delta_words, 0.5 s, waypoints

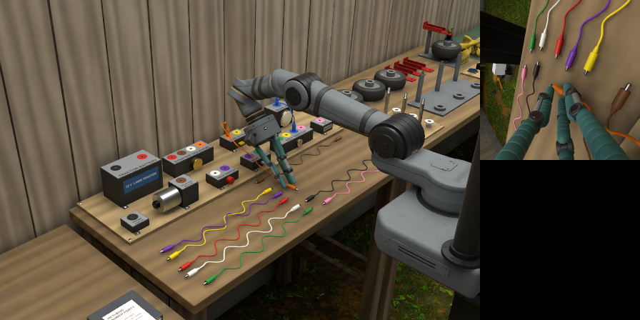R 151 916 1466, 46 76 -46, -88 32 -35, 21. Base. Camera 937, 0 50 87, 100 -1 0

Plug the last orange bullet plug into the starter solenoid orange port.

R down 4 tipaway 0 close 10 B500500500
